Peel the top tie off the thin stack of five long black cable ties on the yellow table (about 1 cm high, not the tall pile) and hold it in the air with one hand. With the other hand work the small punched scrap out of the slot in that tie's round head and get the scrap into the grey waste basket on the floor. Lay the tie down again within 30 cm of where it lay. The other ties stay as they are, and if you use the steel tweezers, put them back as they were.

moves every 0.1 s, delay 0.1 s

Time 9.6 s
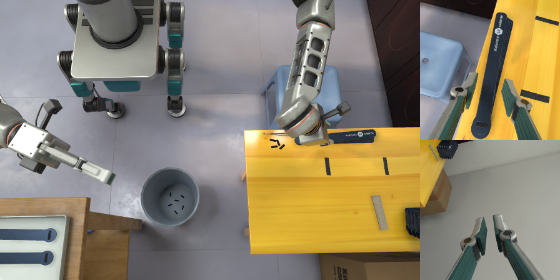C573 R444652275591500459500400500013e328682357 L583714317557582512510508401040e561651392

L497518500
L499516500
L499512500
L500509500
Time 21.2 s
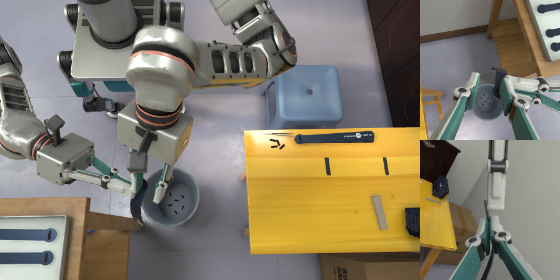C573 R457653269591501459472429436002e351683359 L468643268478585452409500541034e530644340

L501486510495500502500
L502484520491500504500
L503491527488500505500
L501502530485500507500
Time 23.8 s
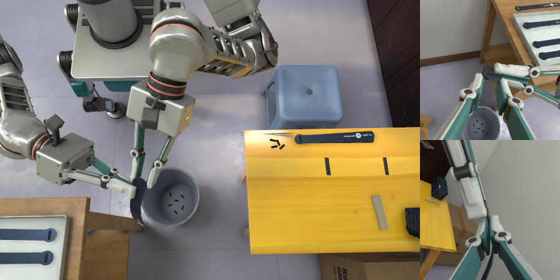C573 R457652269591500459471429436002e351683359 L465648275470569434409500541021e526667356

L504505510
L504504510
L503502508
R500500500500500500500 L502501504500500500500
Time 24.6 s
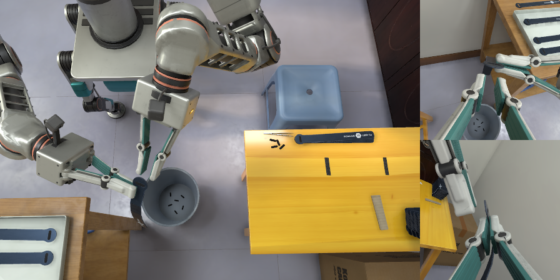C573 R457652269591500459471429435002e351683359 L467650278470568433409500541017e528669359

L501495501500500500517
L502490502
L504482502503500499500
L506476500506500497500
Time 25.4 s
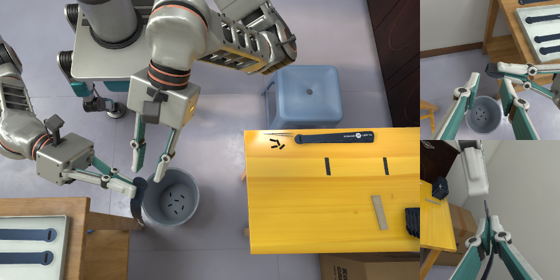C573 R457652269591500459471429436002e351683359 L469640276473576441409500541034e533654350

L498496476511500495500
L497501479508500496500
L498503485505500498500
L498503490503500499500
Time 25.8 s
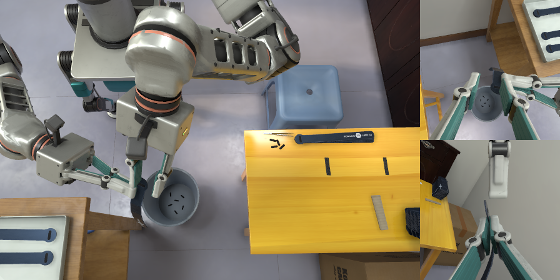C573 R457652269591500459471429435002e351683359 L469639270478584450409500541034e531642340

L499502494
hold
hold
hold
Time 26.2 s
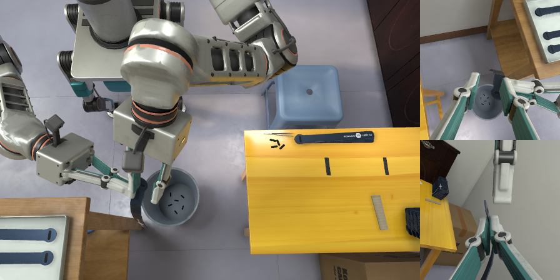C573 R457652269591500459471429435002e351683359 L468640267478585453409500541034e529641338

L500505500
L500510501
L500513502
L501511503
L501508502
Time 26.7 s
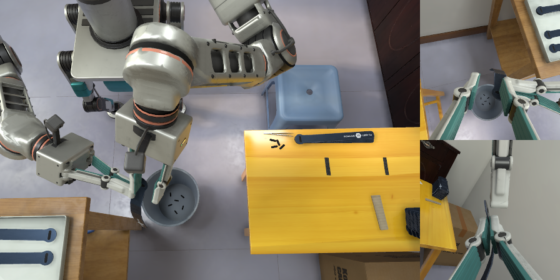C573 R457652269591500459471429435002e351683359 L468642267478585452409500541034e529643339

L501506501
L500505499
L499505498
hold
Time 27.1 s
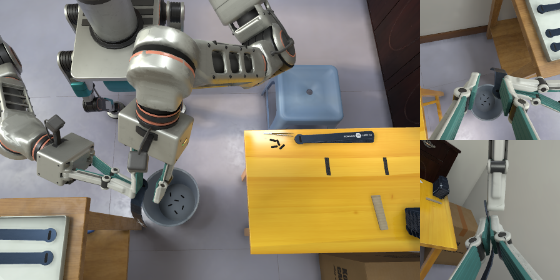C573 R457653269591501459472429435002e351683359 L468644268478585452409499541034e529645340

hold
hold
L500501500504501497500
L500500501506500496500
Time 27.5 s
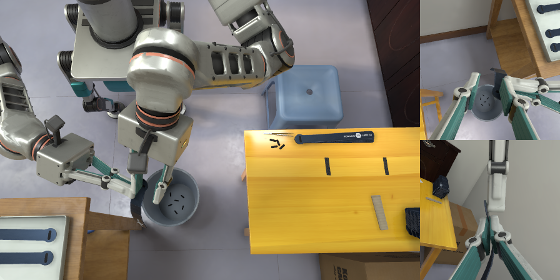C573 R457653269591501459472429435002e351683359 L468644267478585452409499541034e529645340

L501500502506500496500
L501502503504500498500
hold
hold
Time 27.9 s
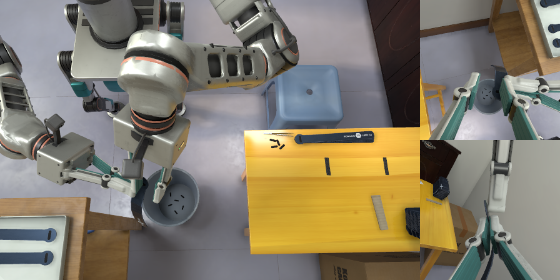C573 R458652269592500460472429435002e351683359 L468643268481588457409500541034e529641338

L500503501
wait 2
L499500500497500501500e496510502
L498498499493500502500
L498499499492500503500
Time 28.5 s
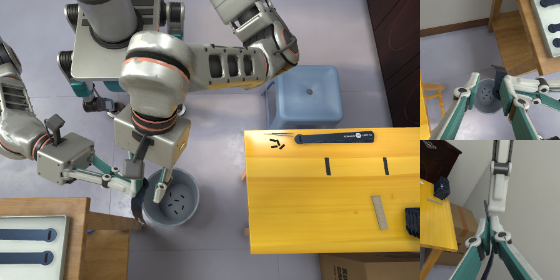C573 R458652269592501460472429435002e351683359 L468643268480588456409499541034e529641338

L499500499492501503500
L500502501
L501503503
L501504504498502499500
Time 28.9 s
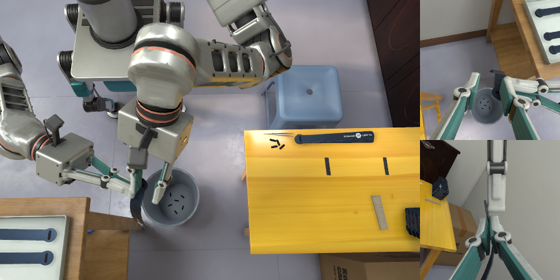C573 R457652269591500459471429435002e351683359 L468643267477583449409500541034e528648341

L501504505499503498500
L502504505501500500500
L502504504503495504500
L502503503503496503500
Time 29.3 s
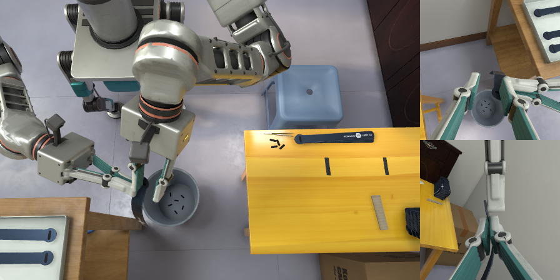C573 R458653270592501460472429435002e351683359 L468644268477582448409501542034e528650342

L500502502501500500500
hold
hold
hold
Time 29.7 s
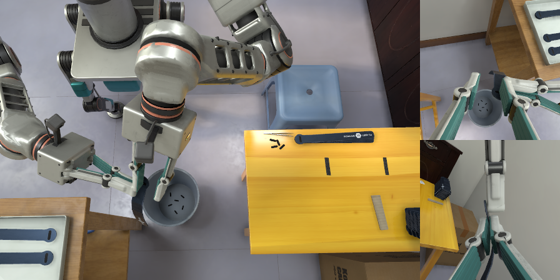C573 R458653270592501460472429435002e351683359 L468644269476582447408499540034e529650343

hold
L499503502500503497500
L499503502499505495500
L498503502499506495500
L499503502
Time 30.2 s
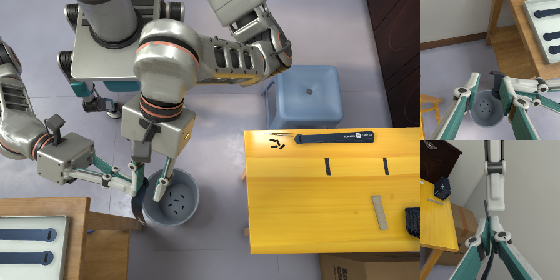C573 R458653270592501460472429435002e351683359 L468644269477582447409500541034e529650343

L502504502503498502500
L504505501505493506500e502502503
L505505501505492507500
hold
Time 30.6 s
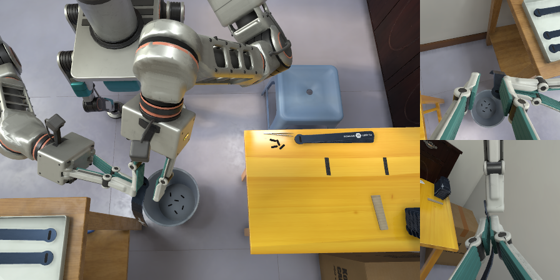C573 R458653270592501460473429435002e351683359 L468644269476582447409500541034e529650343

L500502502500502498500
L498501502498507493500
hold
L500503502500502497500
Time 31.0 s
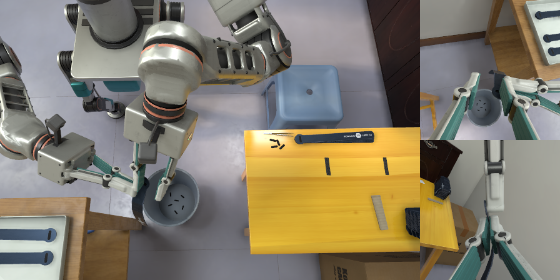C573 R458653270592501460473429435002e351683359 L469644269476582448408498540034e529650343

hold
L501504501502499501500
L501503501
hold
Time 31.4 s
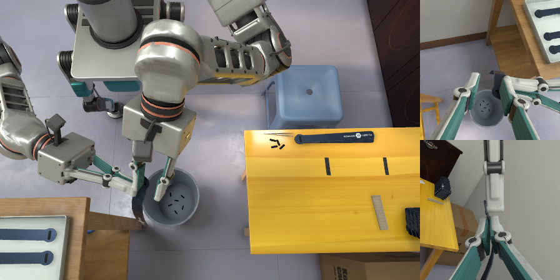C573 R458653270592501460473429435002e351683359 L469644269476582447409500541034e529650343

hold
L499500499503501498500
L498497496506501496500
L497496495511501494500
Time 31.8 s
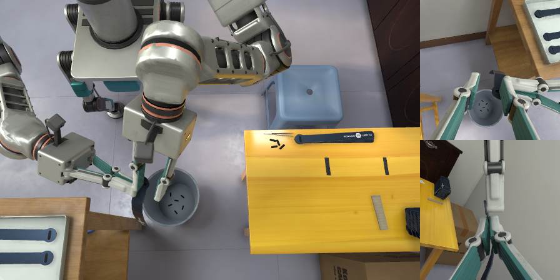C573 R458653269592501460472429435002e351683359 L469644269476582448409499540034e529650343

L498496495514501493500
L499498497513500494500
L501499499509500496500
L502501502
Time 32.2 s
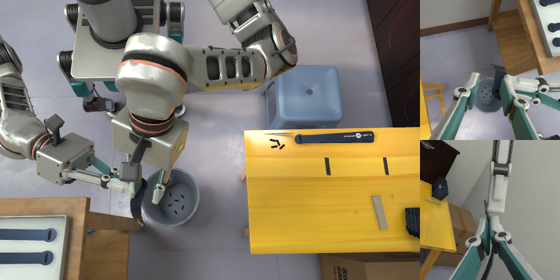C573 R457652269591500459471429436002e351683359 L468643267481589459409500541034e528639337

L502502503
L501502503
hold
hold
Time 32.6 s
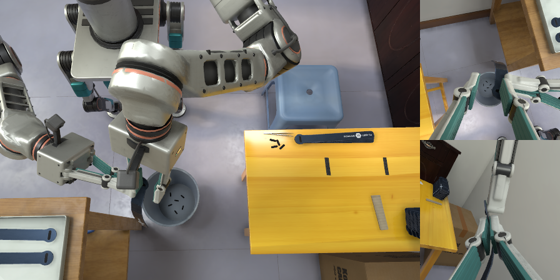C573 R458652269591500460472429435002e351683359 L468644267483591463409499541034e529636336

hold
L500496500
L499492500498500500493
L500486506494500502500
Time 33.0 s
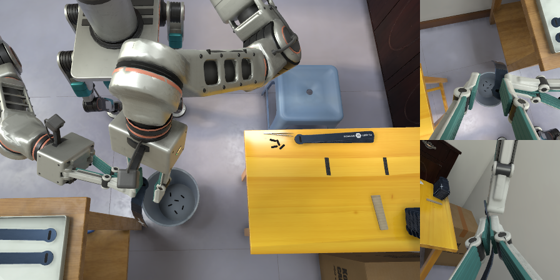C573 R458652269592500460472429435002e351683359 L468644268483591463409499541034e529636336

L502484515490500504500e511513512
L504487522486501507500
L503496525484501508500
L501507524483500508500
